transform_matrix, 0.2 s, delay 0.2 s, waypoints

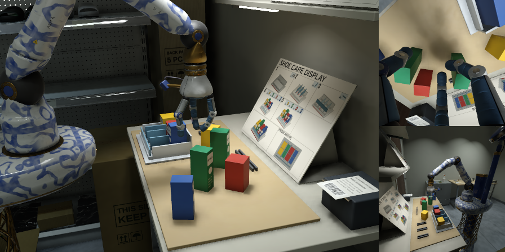R 488 -157 1011, 0 -1 -100, 95 32 -1, 45, tips 0 -61 147, 13 8 147, -13 8 147. Base. Camera 62 -1067 1388, 38 86 -35, 91 -42 -4
matrix: -0.319 0.948 -0.002 0.488 0.948 0.319 -0.010 -0.157 -0.009 -0.005 -1.000 1.011; gripper: 0.045; thumb: 0.000 -0.061 0.147; index: 0.013 0.008 0.147; middle: -0.013 0.008 0.147
base: 0.000 0.000 0.000

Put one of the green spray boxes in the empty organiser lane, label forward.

matrix: -0.568 0.823 0.000 0.474 0.823 0.568 0.002 -0.232 0.002 0.001 -1.000 1.009; thumb: 0.000 -0.062 0.147; index: 0.013 0.008 0.146; middle: -0.013 0.007 0.147
